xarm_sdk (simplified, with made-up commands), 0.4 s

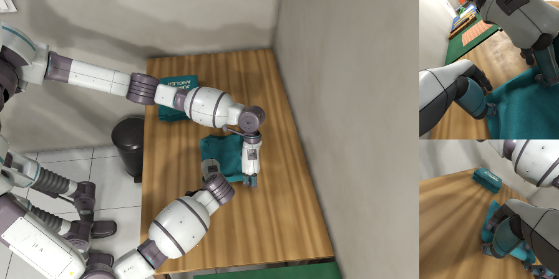R 701 -62 29, -1 14 -99, 1 99 14, 38, tips 22 29 153, 30 87 154, 6 87 155. L 850 -53 29, 0 8 -100, -1 100 8, 38, tips 21 -29 153, 30 -87 154, 6 -87 154. Base. Camera 684 -688 1181, 2 58 -81, 100 -9 -3
right.set_servo_cartesian([701.3, -62.1, 28.8, 172.0, -0.8, 179.6])
right.set_gripper_position(268)
right.move_thumb(21.6, 29.1, 153.4)
right.move_index(29.8, 87.1, 154.4)
right.move_middle(5.7, 87.0, 154.5)
left.set_servo_cartesian([849.9, -53.2, 28.8, 175.3, -0.1, -179.2])
left.set_gripper_position(269)
left.move_thumb(21.3, -29.1, 153.2)
left.move_index(29.7, -86.8, 154.4)
left.move_middle(6.0, -87.4, 154.5)
base.move(0.0, 0.0, 0.0)

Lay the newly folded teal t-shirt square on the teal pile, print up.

right.set_servo_cartesian([701.3, -62.1, 21.8, 172.1, -0.7, 179.6])
right.set_gripper_position(267)
right.move_thumb(21.5, 29.0, 153.3)
right.move_index(29.8, 87.5, 154.5)
right.move_middle(6.5, 87.3, 154.2)
left.set_servo_cartesian([849.9, -53.3, 22.8, 175.3, -0.1, -179.2])
left.set_gripper_position(271)
left.move_thumb(21.4, -28.6, 153.3)
left.move_index(29.7, -87.3, 154.4)
left.move_middle(6.2, -87.6, 153.9)
base.move(-0.1, 0.0, 0.0)
